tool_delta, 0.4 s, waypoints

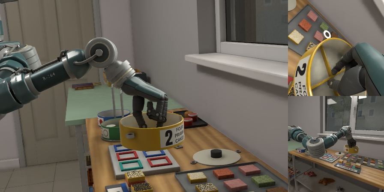R 5 247 846, 2 98 -18, 99 0 11, 2, tips 15 33 124, 17 53 125, 7 45 63, -10 42 56, -22 42 51. Base. Camera 1272, -1 18 98, 100 7 0

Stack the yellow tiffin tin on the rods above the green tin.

R626518415492501454498t501507498i501492497m500500500r499499501l500500500 B500500500
